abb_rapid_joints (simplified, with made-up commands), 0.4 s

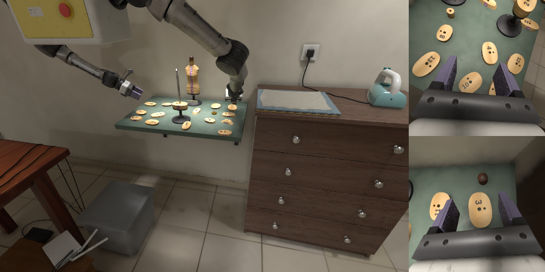R joints 24 50 -56 63 128 -1 115, 556 -470 896, 80 14 -59, 17 -99 0, 72. L joints 51 42 -109 102 -32 -8 -97, 388 73 945, 29 -78 -56, -94 -35 0, 67. Torso joints 572. Base. Camera -641 -605 1340, 83 23 -51, 25 -97 -3
T_ROB_R: MoveAbsJ [23.5,50.0,-55.6,63.0,128.1,-0.7,114.8], v10, fine, tool0;
T_ROB_R: g_MoveTo 71.5;
T_ROB_L: MoveAbsJ [51.0,41.8,-108.7,101.9,-32.2,-7.8,-97.1], v10, fine, tool0;
T_ROB_L: g_MoveTo 66.8;
Set_torso [571.8];
Set_base [0.0,0.0,0.0];

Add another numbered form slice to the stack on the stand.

T_ROB_R: MoveAbsJ [22.3,47.4,-51.7,60.1,126.6,-2.7,113.0], v40, fine, tool0;
T_ROB_L: MoveAbsJ [51.0,41.9,-108.8,102.0,-32.2,-7.7,-97.1], v10, fine, tool0;
